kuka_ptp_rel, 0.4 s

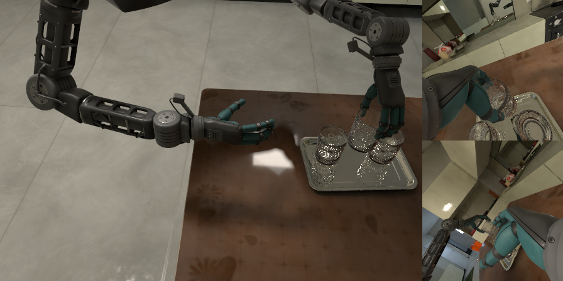R joints -4 29 -23 108 110 -23 4, 476 -50 971, 4 100 0, 100 -4 1, 91, tips 15 -6 124, 21 100 125, 4 100 125, -12 100 122. L joints 47 27 -37 75 55 -65 -3, 678 168 948, -4 -14 -99, -88 48 -3, 71, tips 16 -6 125, 21 -94 126, 4 -92 125, -13 -89 121. Torso joints 388. Base. Camera 950 -602 1623, -53 45 -72, 65 76 0

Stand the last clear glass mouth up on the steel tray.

L: PTP_REL {A1 3.75, A2 -1.98, A3 -2.92, A4 -4.62, A5 -3.58, A6 -0.21, A7 -3.68}
L: GRIP(56.9)
L: SET_thumb({thumb_x -1.5, thumb_y 0.1, thumb_z 0.1})
